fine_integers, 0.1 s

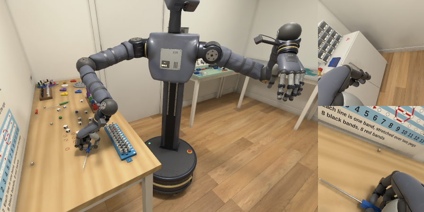R 601 -263 20, 15 5 -99, 44 -90 2, 1, tips 18 34 106, 19 57 108, 7 44 66, -10 42 58, -21 41 53. L 390 459 320, 0 0 -100, -100 0 0, 96, tips 15 12 123, 21 -106 124, 4 -106 125, -13 -107 122, -28 -104 102. Base. Camera 1032 164 530, -86 -21 -47, -25 97 3
60077,-26331,2016,-30386,-7033,-2431,115,1795,3433,10604,1867,5671,10802,653,4425,6597,-1021,4162,5845,-2131,4065,5293,38974,45917,31982,22201,-22214,9,9600,1504,1200,12308,2111,-10566,12423,398,-10620,12530,-1255,-10690,12154,-2815,-10437,10222,0,0,0

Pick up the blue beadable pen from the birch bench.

59721,-25796,2102,-29497,-9446,-2274,0,1802,3661,10492,1922,5280,10590,653,4428,6613,-1035,4165,5838,-2072,4065,5303,38971,45916,31991,22206,-22217,11,9600,1504,1200,12308,2111,-10566,12423,398,-10620,12530,-1255,-10691,12154,-2815,-10437,10222,5,0,-3
